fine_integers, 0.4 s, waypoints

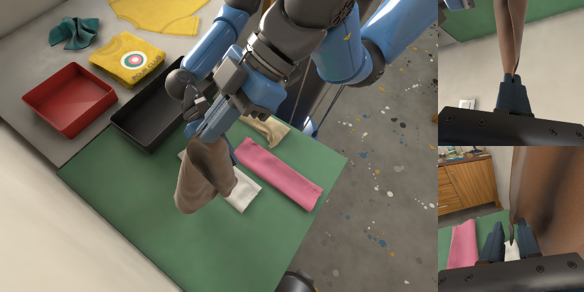R 555 33 960, 33 89 -32, 95 -31 11, 24. L 610 26 1169, 63 -23 -74, 47 88 12, 2. Base. Camera 763 158 1503, -38 -28 -88, -60 80 1
55545,3342,96010,-16822,-13339,-13215,2373,60984,2637,116925,6344,23257,-815,197,0,0,0

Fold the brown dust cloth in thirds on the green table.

55483,3325,96005,-16834,-13359,-13203,1629,60993,2641,116927,6337,23255,-806,297,10,0,1
